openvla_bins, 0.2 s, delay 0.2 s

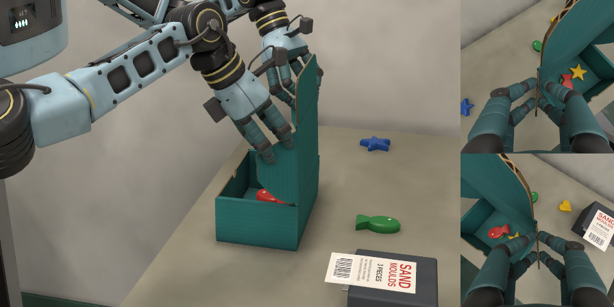R 68 -11 1030, 52 72 45, 33 31 -89, 0, tips 18 -7 131, 19 7 130, -19 8 131, -19 -6 130. L 133 -98 1240, 37 93 -4, -78 29 -55, 0, tips 18 7 131, 19 -7 131, -19 -8 130, -19 6 130. Base. Camera 1346, -1 -92 -38

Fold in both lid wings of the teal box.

124 129 134 141 152 127 0 128 128 128 128 128 128 128 128 128 128 128 128 122 132 127 111 108 119 0 128 128 128 128 128 128 128 128 128 128 128 128 128 128 128
